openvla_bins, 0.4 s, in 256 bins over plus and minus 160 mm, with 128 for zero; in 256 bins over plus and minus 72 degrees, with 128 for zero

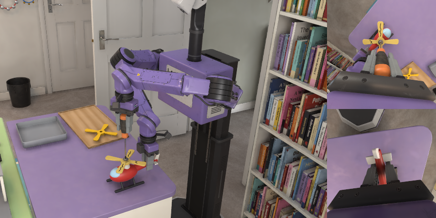R -67 237 1527, -4 89 44, 53 40 -75, 23. L -150 72 1381, -5 90 44, -91 -22 35, 30. Base. Camera 939, 4 -90 -44

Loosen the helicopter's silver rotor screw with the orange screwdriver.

128 128 128 128 128 128 36 133 128 128 132 47 88 55 128 128 128
